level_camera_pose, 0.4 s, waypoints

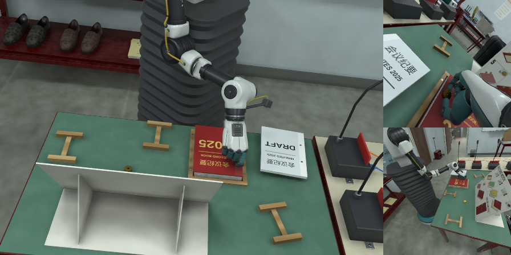R 246 967 956, 0 100 1, 9 1 -100, 10, tips 17 30 106, 18 64 108, 6 44 63, -10 41 57, -22 41 52. Base. Camera 991, 7 66 75, 99 -11 0
R561742489500600501509501400010t500500500i500500500m500500500r500500500l500500500 B500500500

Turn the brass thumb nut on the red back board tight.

R562742490500600500435501424000t501503499i501496498m500500499r500502499l500501499
